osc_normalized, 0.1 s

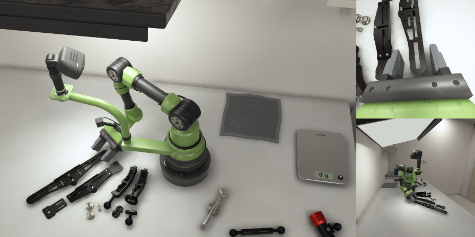R -11 300 30, -64 57 -52, 66 75 0, 52. Camera -800 -127 1240, 63 12 -77, 16 -99 -2

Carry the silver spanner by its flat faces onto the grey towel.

[0.069, -0.044, 0.049, -0.023, -0.017, -0.001, -0.28]
